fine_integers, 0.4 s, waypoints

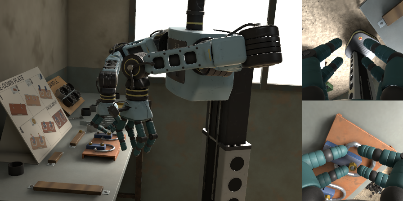R 324 -179 33, 0 0 -100, -99 -17 0, 13, tips 19 -15 109, 19 14 109, -19 14 109, -19 -14 109. L 341 336 171, -1 1 -100, 47 -88 -1, 33, tips 19 25 131, 19 -25 131, -19 -25 131, -19 25 131. Base. Camera 591 1291 546, -28 -93 -24, -96 28 4
32426,-17931,3284,23969,-20291,-37,1275,1857,-1459,10894,1857,1436,10923,-1857,1437,10871,-1857,-1431,10912,34066,33635,17058,-30381,-7602,44,3308,1882,2477,13113,1857,-2451,13140,-1857,-2492,13092,-1857,2455,13119,0,0,0

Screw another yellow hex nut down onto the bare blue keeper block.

32342,-17955,3267,23275,-21094,-19,377,1857,-959,10894,1857,936,10923,-1857,937,10871,-1857,-931,10912,34034,33638,17067,-30383,-7604,42,3330,1882,2435,13114,1857,-2457,13135,-1857,-2556,13081,-1857,2473,13073,6,15,4
